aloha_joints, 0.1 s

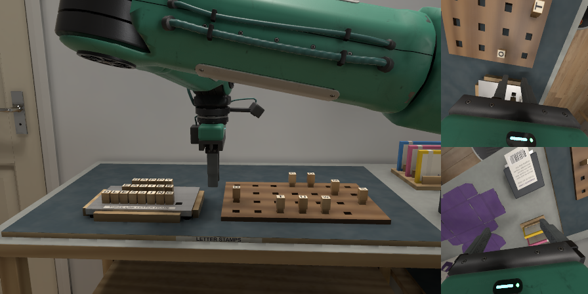R joints 106 8 -88 81 -75 97 -106, 574 64 246, 0 0 -100, 0 100 0, 110. L joints 55 111 -66 108 98 -77 103, 340 657 88, 1 0 -100, -97 -24 -1, 29. Torso joints 577. Base. Camera -357 418 320, 93 30 -22, 30 -95 -1
[0.952, 1.933, -1.148, 1.891, 1.719, -1.338, 1.803, 0.26, 1.846, 0.141, -1.527, 1.416, -1.312, 1.692, -1.844, 1.00, 0.577, 0.000, 0.000, 0.000]

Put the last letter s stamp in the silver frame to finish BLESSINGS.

[0.935, 1.882, -1.091, 1.984, 1.688, -1.363, 1.952, 0.26, 1.847, 0.140, -1.527, 1.416, -1.312, 1.691, -1.844, 1.00, 0.577, 0.000, 0.000, 0.001]
